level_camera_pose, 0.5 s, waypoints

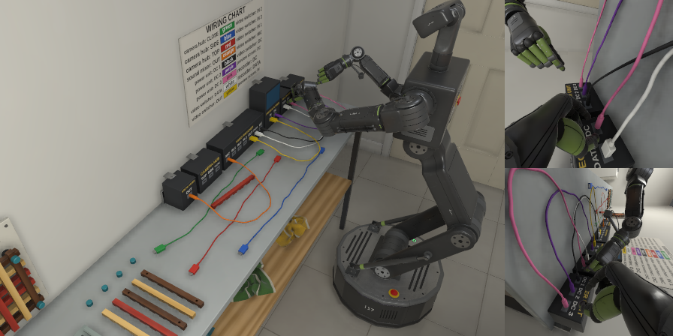R 317 962 1906, -70 61 37, -48 -1 -88, 10, tips 15 29 124, 15 64 125, 6 44 74, -10 40 66, -21 39 60. L 175 1009 1809, -62 68 40, -53 1 -85, 16, tips 16 -27 124, 15 -72 125, 7 -44 74, -10 -40 66, -21 -39 59. Base. Camera 1911, -1 62 78, 100 1 0
R579740727430561537452499412010t500500500i500500500m500500500r500500500l500500500 L544752702438568540447501415016t500500500i500500500m500500500r500500500l500500500 B500500500

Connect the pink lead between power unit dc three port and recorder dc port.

R579740727430561537452498412009i500501500m500499500r500500499 L544752702438568540447501415014t499500501i500506501m499500500
